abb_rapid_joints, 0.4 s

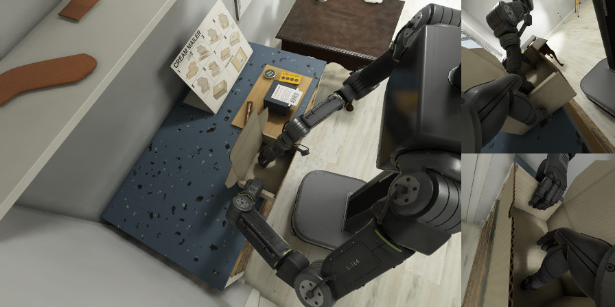R joints 11 17 -54 101 9 -57 11, 388 24 814, 6 -4 -100, 70 71 1, 70, tips 11 -3 104, 18 81 105, 3 79 105, -10 81 102, -23 81 89. L joints 23 44 -46 87 92 -66 -83, 403 172 835, -2 -12 -99, 14 98 -12, 19, tips 14 -28 103, 17 -59 105, 4 -60 105, -10 -61 102, -23 -57 92. Torso joints 833. Base. Camera 312 391 1759, 25 -34 -91, -94 -31 -14
T_ROB_R: MoveAbsJ [10.9,17.4,-54.1,100.9,8.6,-56.7,10.7], vmax, fine, tool0;
T_ROB_R: g_MoveTo 70.0;
T_ROB_R: Set_thumb [10.8,-2.7,104.5];
T_ROB_R: Set_index [18.2,81.4,104.9];
T_ROB_R: Set_middle [3.3,78.5,104.7];
T_ROB_R: Set_ring [-10.4,81.0,102.4];
T_ROB_R: Set_little [-23.3,81.3,89.2];
T_ROB_L: MoveAbsJ [22.5,43.5,-45.8,87.4,92.1,-65.7,-82.8], vmax, fine, tool0;
T_ROB_L: g_MoveTo 19.0;
T_ROB_L: Set_thumb [13.5,-27.8,102.5];
T_ROB_L: Set_index [17.5,-59.0,105.4];
T_ROB_L: Set_middle [3.6,-59.8,105.2];
T_ROB_L: Set_ring [-10.3,-60.8,102.1];
T_ROB_L: Set_little [-23.5,-57.1,91.7];
Set_torso [832.9];
Set_base [0.0,0.0,0.0];

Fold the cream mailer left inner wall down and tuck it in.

T_ROB_R: MoveAbsJ [10.7,17.5,-54.2,99.4,8.5,-55.4,10.6], vmax, fine, tool0;
T_ROB_R: g_MoveTo 67.6;
T_ROB_R: Set_thumb [12.6,0.0,104.7];
T_ROB_R: Set_index [17.9,79.0,105.6];
T_ROB_R: Set_middle [3.0,79.7,105.6];
T_ROB_R: Set_ring [-10.3,80.4,102.3];
T_ROB_R: Set_little [-23.4,81.4,89.3];
T_ROB_L: MoveAbsJ [22.2,43.4,-44.4,85.7,95.2,-66.5,-85.6], vmax, fine, tool0;
T_ROB_L: g_MoveTo 2.9;
T_ROB_L: Set_thumb [13.6,-40.0,98.9];
T_ROB_L: Set_index [17.7,-44.9,101.5];
T_ROB_L: Set_middle [3.6,-51.7,103.2];
T_ROB_L: Set_ring [-10.3,-57.1,101.1];
T_ROB_L: Set_little [-22.5,-55.1,91.7];
Set_base [0.0,0.1,0.0];
